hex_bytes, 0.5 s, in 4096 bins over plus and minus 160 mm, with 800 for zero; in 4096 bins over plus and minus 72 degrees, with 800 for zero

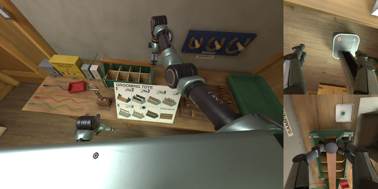R 88 486 565, 0 100 0, -9 0 -100, 31, tips 0 -25 146, 12 24 147, -12 24 147. L -266 713 115, 0 100 0, 100 0 6, 126, tips 0 75 145, 12 -74 147, -12 -74 147. Base. Camera 742, 0 87 50, 100 0 0

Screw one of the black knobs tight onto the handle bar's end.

8058037FD7F77FCC80E618008A97BE80078F7D780078A7DB800800800800800800000800800800800800800800800800800800800
